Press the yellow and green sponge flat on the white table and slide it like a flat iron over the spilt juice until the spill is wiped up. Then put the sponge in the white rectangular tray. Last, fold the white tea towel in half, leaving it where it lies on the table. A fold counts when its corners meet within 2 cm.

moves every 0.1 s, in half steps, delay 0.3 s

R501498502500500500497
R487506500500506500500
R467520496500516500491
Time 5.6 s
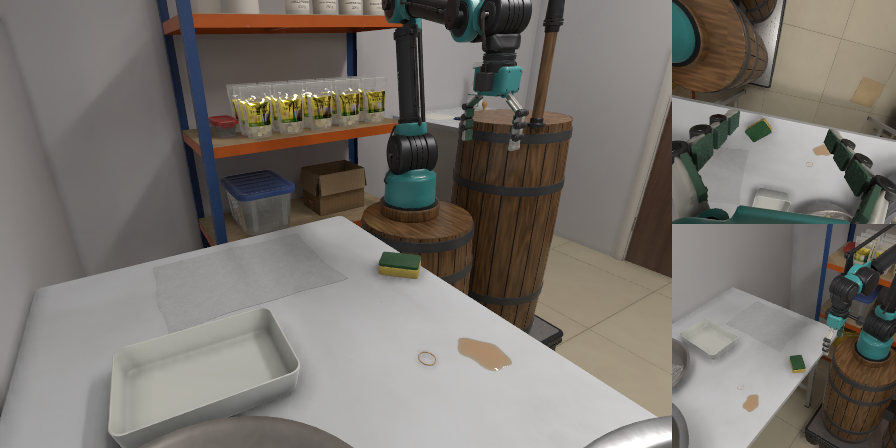C523 R585548468500600500550500413116

R444536492500530500500
R424552488500542500485
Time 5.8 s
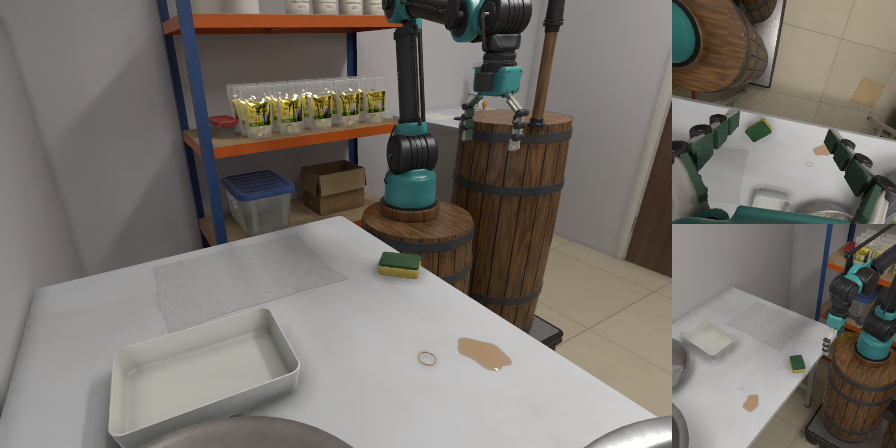C523 R584549468500600500549500413116

R413564485501548502500
R408570485501554502494
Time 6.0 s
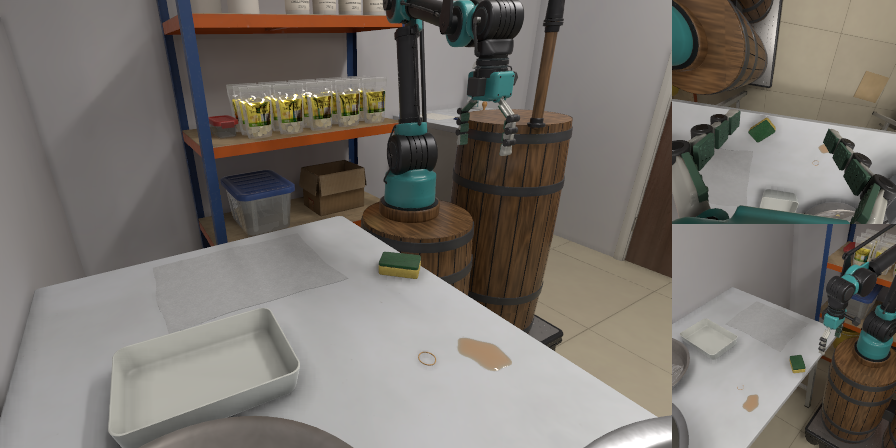C523 R580552467501600500542500409111

R413572485499554503500
R420574487499550503500
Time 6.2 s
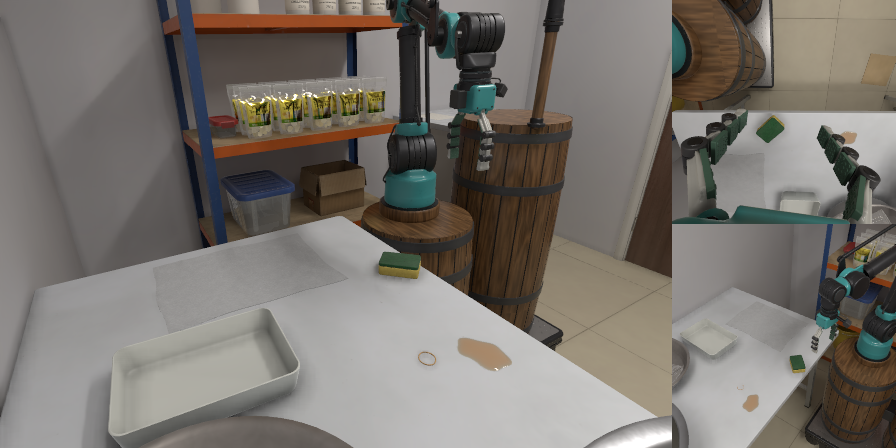C523 R571558466501600500526500403100

R431572490501538502500
R439572489501524502497
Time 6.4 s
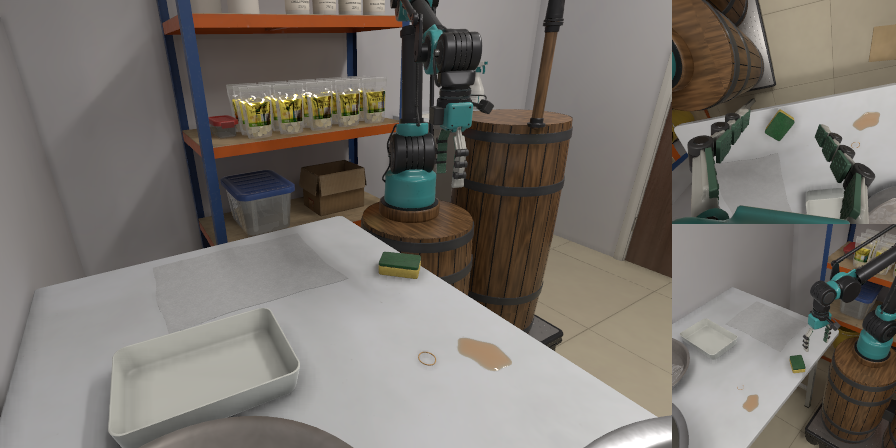C523 R561566464501600500506500400094

R446572491499516504500
R453574493499514504500
